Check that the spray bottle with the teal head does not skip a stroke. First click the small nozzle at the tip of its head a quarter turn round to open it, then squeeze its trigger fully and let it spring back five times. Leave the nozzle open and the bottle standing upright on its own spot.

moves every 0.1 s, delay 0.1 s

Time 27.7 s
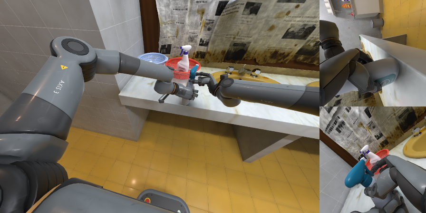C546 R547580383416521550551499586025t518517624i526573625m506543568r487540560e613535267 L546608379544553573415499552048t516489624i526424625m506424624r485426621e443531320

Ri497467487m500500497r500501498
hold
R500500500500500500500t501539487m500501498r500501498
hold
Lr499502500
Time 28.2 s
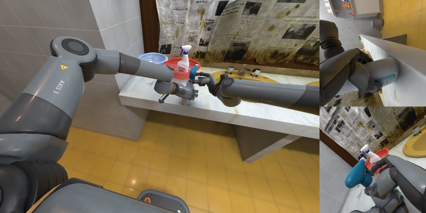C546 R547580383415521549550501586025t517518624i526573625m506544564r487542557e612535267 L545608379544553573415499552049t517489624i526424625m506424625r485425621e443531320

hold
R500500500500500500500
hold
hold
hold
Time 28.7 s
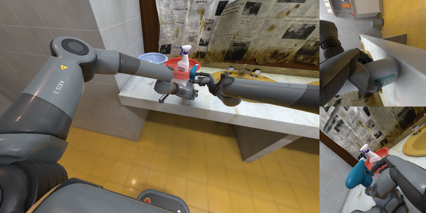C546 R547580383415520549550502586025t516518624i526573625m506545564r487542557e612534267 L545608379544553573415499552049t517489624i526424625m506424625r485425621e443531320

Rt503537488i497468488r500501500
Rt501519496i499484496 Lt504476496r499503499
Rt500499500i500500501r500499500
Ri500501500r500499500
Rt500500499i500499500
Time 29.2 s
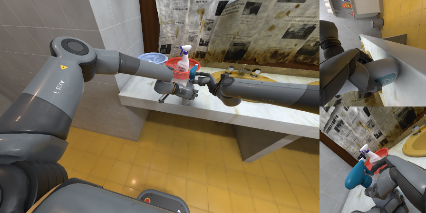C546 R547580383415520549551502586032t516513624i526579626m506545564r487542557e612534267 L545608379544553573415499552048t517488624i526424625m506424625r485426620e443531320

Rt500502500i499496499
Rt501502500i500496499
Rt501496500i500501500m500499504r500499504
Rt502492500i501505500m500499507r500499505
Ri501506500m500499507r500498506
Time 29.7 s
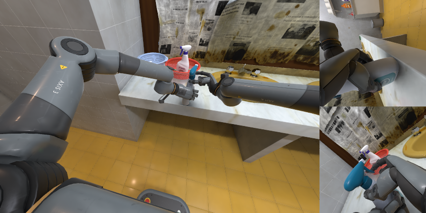C546 R547580383415520549551500586042t516507624i527587625m506543568r487541560e612535267 L546608379544553573415499552047t518488624i526424625m506424625r485426620e443531320

Rt501500500i500502500m500500507r500500507
Rt500505500
Ri500499500
Rt500504500r500500501
Rt500503500
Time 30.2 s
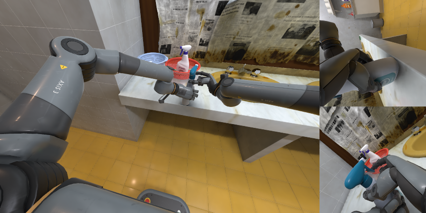C546 R547580383415520549550501586042t517508624i527589625m506543575r487540567e612535267 L545608379544553573415499552047t518488624i526424625m506424625r485426620e443531320

Rt500503500
hold
Rt500502500 Lt501478496m500507498r499502500
Rt500502500
hold
hold
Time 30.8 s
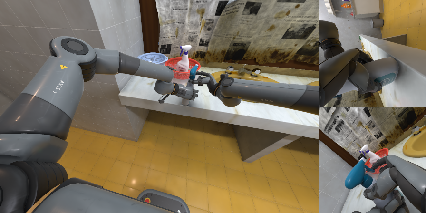C546 R547580383415520549550501586038t517512624i527590625m506543575r487540567e612535267 L545608379544553572415499552047t517488623i526424625m506424625r485425621e443531320

hold
Ri500495500
Rt501514499i499482500m500500498r500500498
Rt502528495i498469496m500500497r500500497
Rt503536491i497462492m500500497r500500497
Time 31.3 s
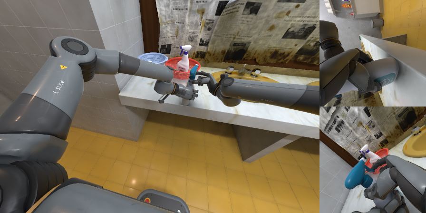C546 R547580383415520549550501586034t517514624i527585625m506543574r487540566e612535267 L545608379544553573415499552047t517488623i526424625m506424625r485425621e443531320

Rt502535490m500500497r500500497
Rt502540486i497468489m500500497r500500497
Rm500500497r500500497
Rm500500497r500500497
Rt502536487i498469489m500500497
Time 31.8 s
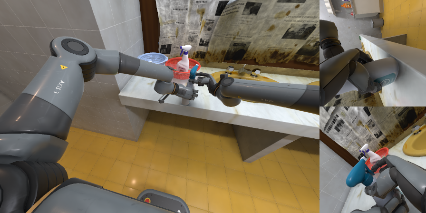C546 R547580382415520549550502587023t518520624i526575625m506544569r487540561e612534267 L545608379544553573415499552048t517489623i526424625m506424625r485425621e443531320

Rt500518496i499484497m500500499r500500499
Rt500499500i500500501m500500502r500500502 Lt503476497r499502500
Ri500501500r500500502
Rt500501500i500499500
Rt501503499i500495499 Lt503477497i500512498r499503500
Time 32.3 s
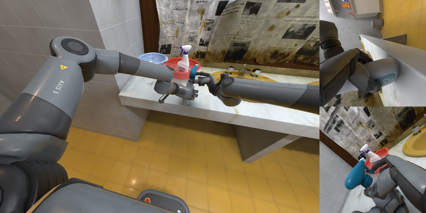C546 R547580383415520549550501586034t517513624i527584626m506544569r487540561e612535267 L545608379544553573415499552048t517488623i526424625m506424625r485425621e443531320

Rt501502499i500495499
Rt500495500i500500499m500500503r500500502
Rt500491500i500503500m500500504r500500504
Rt499491500i500503500m500500504r500500504
Rt499499500i500499500m500500503r500500503
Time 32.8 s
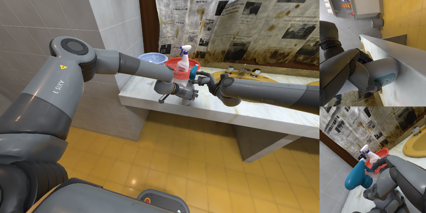C546 R547580383415520549550501586043t517506624i527589625m506543572r487540564e612535267 L546608379544553573415499552047t517488624i526424625m506424625r485426621e443531320

Rt500505500i500499500r500500502
Rt500505500
Rt500504500
Rt500503500
hold
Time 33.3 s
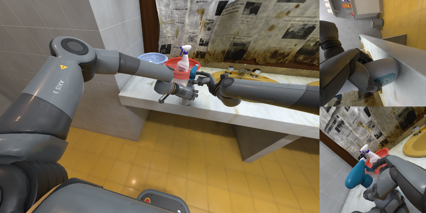C546 R547580383415520549550501586041t517509624i527589625m506543574r487540567e612535267 L546608379544553573415499552047t517488624i526424625m506424625r485426621e443531320

Rt500502500
Rt500502500
hold
Rt500502500 Li500512498r499503499
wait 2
Rt500496500
Rt500506499i499488500m500500499r500500499
Rt501521497i498475498m500500497r500500497
Rt502535492i497463493
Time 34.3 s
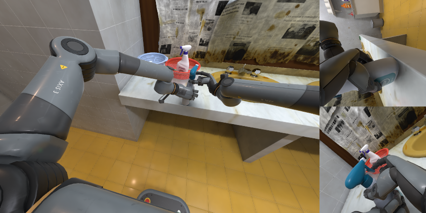C546 R547580383415520549550501586036t517513623i527587625m506543574r487540566e612535267 L545608379544553573415499552047t517488624i526424625m506424625r485426621e443531320

Rt503536491i497464492m500500497r500500497
Rt503539487i497466489m500500497r500500497
Rt502540486i497468488m500500497r500500497
Rm500500497r500500497
Rt502537487i497469489m500500497
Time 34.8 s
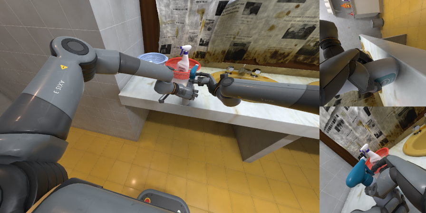C546 R547580382415520549550502587023t518520623i526575625m506544569r487540561e612534267 L545608379544553573415499552048t517488624i526424625m506424625r485426621e443531320

Rt501518496i499484497m500500499r500500499
Rt500499500i500499500m500500502r500500502
Rt500499500i500501500r500500502
Rt500500499i500499500
Rt501503500i500496500 Li500512498r499502500
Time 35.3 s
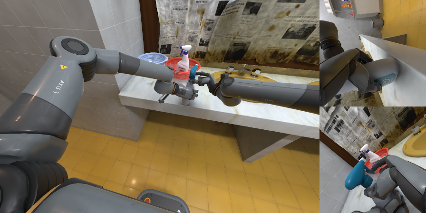C546 R547580383415520549550501586033t517513624i527582625m506544569r487540561e612534267 L545608379544553573415499552048t517488624i526424625m506424625r485426621e443531320

Rt501502500i500496500
Rt500495500i500501500m500500502r500500502
Rt500492500i500503500m500500504r500500503
Rt500492500i500503500m500500504r500500504
Rt499500500m500500504r500500503
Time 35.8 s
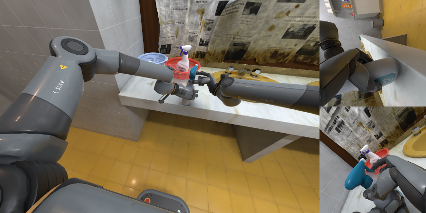C546 R547580383415520549550501586041t517508624i527588625m506543571r487540563e612535267 L545608379544553573415499552047t517488624i526424625m506424625r485426621e443531320

Rt500505500r500500502 Lt502477497i500512498r499503500
Rt500504500
Rt500503500
Rt500503500 Li500512498r499503499
hold
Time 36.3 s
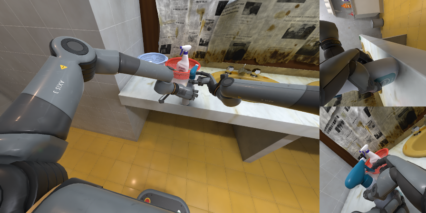C546 R547580383415520549550501586041t517509624i527590625m506543575r487540566e612535267 L545608379544553573415499552047t517488624i526424625m506424625r485426621e443531320

Rt500502500
Rt500502500
hold
Rt500502500
Li500512498r499502500
Li500512498r499502500
Li500512498r499503500
Ri500495500m500500499 Li500512498r499503499
Rt501514498i499482499m500500497r500500498
Rt502528494i498469496r500500497
Rt503537490i497462492m500500497r500500497 Li500512498m500506499r499502500
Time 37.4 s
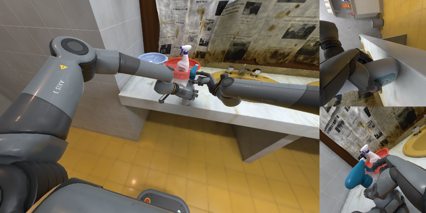C546 R547580383415520549550501586035t517514624i527587625m506544574r487540566e612535267 L546608379544553573415499552047t517488624i526424625m506424625r485426621e443531320

Ri497469493m500500497r500500497
Rt503541486i498468489m500500497r500500497
Rm500500497r500500497 Li500512497m500507498r499503499
Rt502540486m500500497r500500497 Li500512497r499503499
Rm500500497 Li500512497r499503500
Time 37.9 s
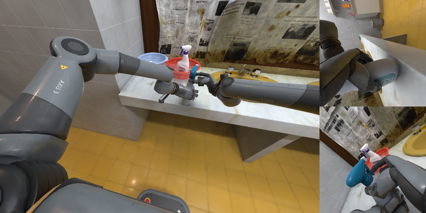C546 R547580382415520549550502587023t518520623i526575625m506544569r487540561e612534267 L545608379544553573415499552048t517488624i526424625m506424625r485425621e443531320

Rt502538487i497469490m500500497r500501498 Li500512498r499502500
Rt501519496i499485497m500500499r500500499 Li500512498r499502500
Rt501500500i500500501m500500502r500500501 Li500512498r499503499
Rt500499500i500501500 Li500512498r499503499
Rt500500499i500499499 Li500512498r499503500
